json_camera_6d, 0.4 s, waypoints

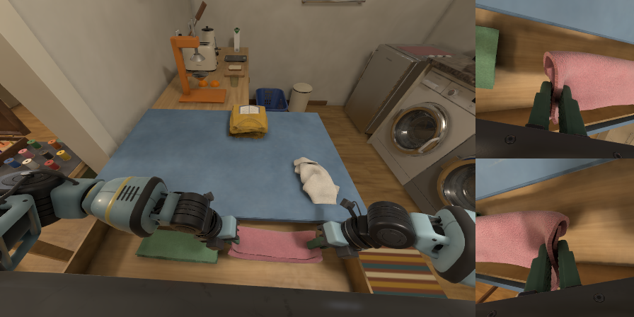R 226 258 483, -43 59 69, 90 33 28, 10. L -14 248 495, 43 62 66, 90 -26 -35, 11. Base. Head 3 48. Camera 1333, 0 -67 -74
{"right": {"position": [0.226, 0.258, 0.483], "rotation": [0.060, -0.740, 0.670, 0.900, 0.331, 0.285], "gripper": 0.010}, "left": {"position": [-0.014, 0.248, 0.495], "rotation": [0.050, -0.746, 0.664, 0.899, -0.256, -0.355], "gripper": 0.011}, "base": [0.000, 0.000, 0.000], "head": [0.052, 0.838]}

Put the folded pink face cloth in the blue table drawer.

{"right": {"position": [0.227, 0.298, 0.527], "rotation": [0.060, -0.741, 0.669, 0.900, 0.330, 0.284], "gripper": 0.005}, "left": {"position": [-0.015, 0.287, 0.540], "rotation": [0.049, -0.746, 0.664, 0.900, -0.255, -0.354], "gripper": 0.006}, "base": [0.000, 0.000, 0.000], "head": [0.052, 0.838]}
